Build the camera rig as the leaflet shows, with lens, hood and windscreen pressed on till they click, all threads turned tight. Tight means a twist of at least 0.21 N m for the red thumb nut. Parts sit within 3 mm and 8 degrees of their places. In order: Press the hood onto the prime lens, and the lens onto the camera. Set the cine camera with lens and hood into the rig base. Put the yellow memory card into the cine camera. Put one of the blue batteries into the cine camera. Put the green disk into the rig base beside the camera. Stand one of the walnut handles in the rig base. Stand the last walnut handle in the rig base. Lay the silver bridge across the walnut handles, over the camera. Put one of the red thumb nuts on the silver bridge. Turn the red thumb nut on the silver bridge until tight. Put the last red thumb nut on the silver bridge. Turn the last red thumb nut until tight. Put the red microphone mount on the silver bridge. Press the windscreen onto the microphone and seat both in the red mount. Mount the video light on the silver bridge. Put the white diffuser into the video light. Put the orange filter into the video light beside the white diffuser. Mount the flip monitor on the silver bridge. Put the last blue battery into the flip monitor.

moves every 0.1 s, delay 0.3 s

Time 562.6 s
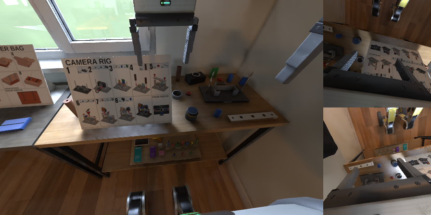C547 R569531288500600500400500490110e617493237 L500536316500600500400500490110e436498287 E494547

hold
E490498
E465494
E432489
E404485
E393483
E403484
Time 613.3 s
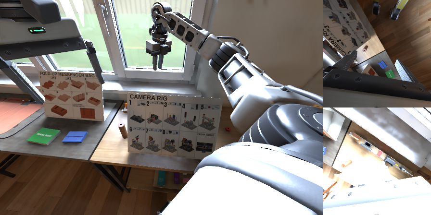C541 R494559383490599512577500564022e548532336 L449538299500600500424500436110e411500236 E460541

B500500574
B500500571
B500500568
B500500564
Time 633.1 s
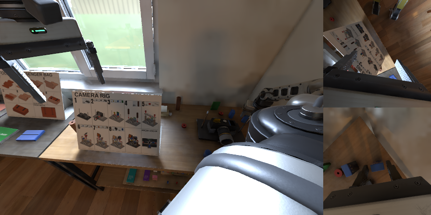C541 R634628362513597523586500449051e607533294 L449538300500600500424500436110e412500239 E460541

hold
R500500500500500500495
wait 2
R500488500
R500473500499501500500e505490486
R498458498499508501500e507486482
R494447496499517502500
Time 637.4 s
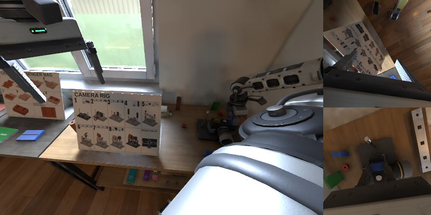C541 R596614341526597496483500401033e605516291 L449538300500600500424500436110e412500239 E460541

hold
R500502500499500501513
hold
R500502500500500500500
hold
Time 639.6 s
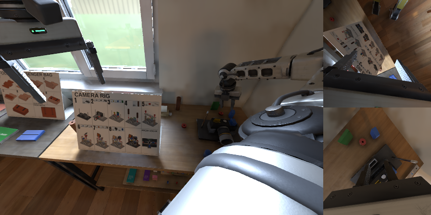C541 R592605360534594496578469445039e602524302 L449538300500600500424500436110e412500239 E460541

R499500517485463498500
R499500517485464498496
R500500517485464498500
R500501517484464498500
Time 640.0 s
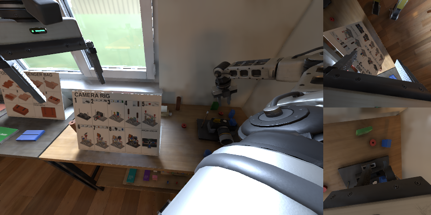C541 R591605368539592497592461502035e599529307 L449538300500600500424500436110e412500239 E460541

R499501517484464497500
R499502518484464497497
R499502519483464497500
R499503521482465498500
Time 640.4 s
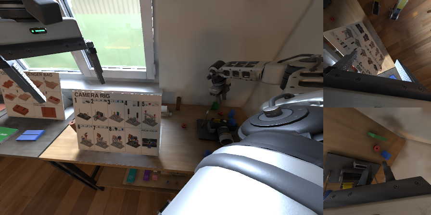C541 R591605374543590498578465552031e595535312 L449538300500600500424500436110e412500240 E460541

R499506522482465498500
R498510521483467497500
R498515518488477497500e480511512
R499518514493487499500e482510510
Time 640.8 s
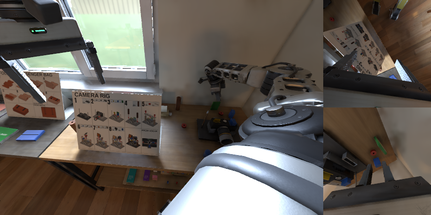C541 R591606384547588498531485594028e589543317 L449538300500600500424500436110e412500239 E460541

R500511508
hold
R500500500
hold
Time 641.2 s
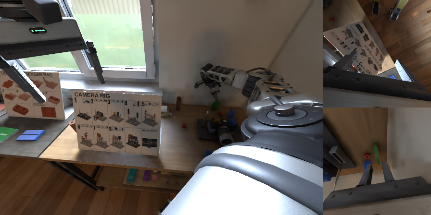C541 R590613391550587499501501600028e580549323 L449538300500600500424500436110e412500239 E460541

hold
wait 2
R504507501
R509515501500499500500
R512521501
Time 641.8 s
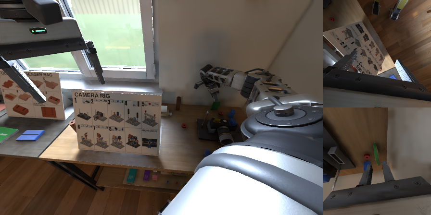C541 R590613391550587499501500600028e580550323 L449538300500600500424500436110e412500239 E460541

R513522500
R510519500
R508514500
R504508500
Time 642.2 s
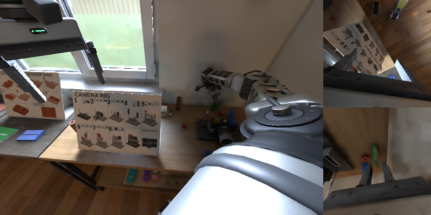C541 R594619391550587500500500600028e579552323 L449538300500600500424500436110e412500239 E460541

hold
hold
R500500500501500499479
hold
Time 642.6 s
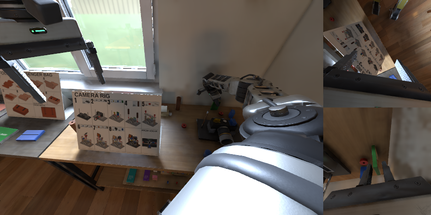C541 R597625391550587500500500600028e577554324 L449538300500600500424500436110e412500239 E460541

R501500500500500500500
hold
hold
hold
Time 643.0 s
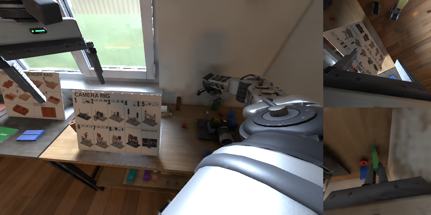C541 R597625391551586500500499600009e577554323 L449538300500600500424500436110e412500239 E460541

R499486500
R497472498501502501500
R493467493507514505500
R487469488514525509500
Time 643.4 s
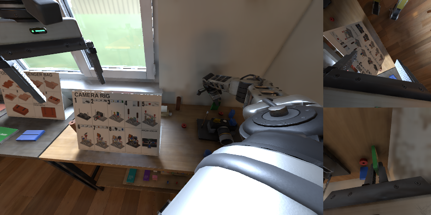C541 R597625391550586500500500600009e577554323 L449538300500600500424500436110e412500239 E460541

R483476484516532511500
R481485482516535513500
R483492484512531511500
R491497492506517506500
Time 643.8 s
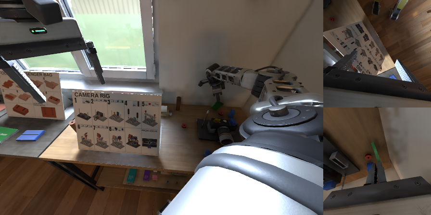C541 R593611388542591501526487596004e585546320 L449538300500600500424500436110e412500239 E460541

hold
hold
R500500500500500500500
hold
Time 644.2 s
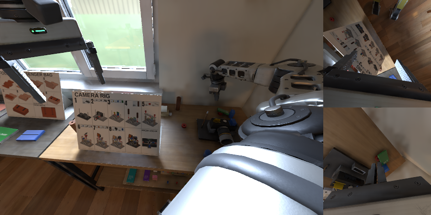C541 R587608383531595502559479578004e592539315 L449538300500600500424500436110e412500240 E460541

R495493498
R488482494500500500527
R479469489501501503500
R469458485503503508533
